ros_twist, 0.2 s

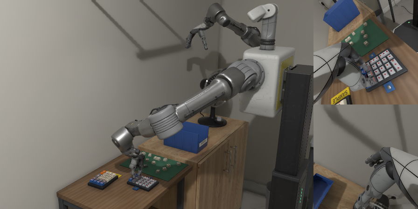R 535 -256 1382, 0 0 -100, 100 -6 0, 104, tips 9 -10 133, 25 112 135, 7 113 135, -11 113 131. L 502 389 847, -1 11 -99, -3 99 11, 11, tips 15 -31 134, 17 -70 136, 7 -46 78, -11 -43 70. Base. Camera -365 1536 1647, 52 -80 -30, -83 -55 1

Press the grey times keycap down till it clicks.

right_twist: {linear: {x: 0.000, y: 0.000, z: 0.000}, angular: {x: 0.00, y: 0.00, z: 0.00}}
right_gripper: {position: 0.104}
right_thumb: {thumb_x: 0.000, thumb_y: 0.000, thumb_z: 0.000}
right_index: {index_x: 0.000, index_y: 0.000, index_z: 0.000}
right_middle: {middle_x: 0.000, middle_y: 0.000, middle_z: 0.000}
right_ring: {ring_x: 0.000, ring_y: 0.000, ring_z: 0.000}
left_twist: {linear: {x: -0.001, y: 0.000, z: -0.020}, angular: {x: 0.00, y: 0.00, z: 0.00}}
left_gripper: {position: 0.012}
left_thumb: {thumb_x: 0.000, thumb_y: 0.000, thumb_z: 0.000}
left_index: {index_x: 0.000, index_y: 0.000, index_z: 0.000}
left_middle: {middle_x: 0.000, middle_y: 0.000, middle_z: 0.000}
left_ring: {ring_x: 0.000, ring_y: 0.000, ring_z: 0.000}
cmd_vel: {linear: {x: 0.000, y: 0.000}, angular: {z: 0.00}}
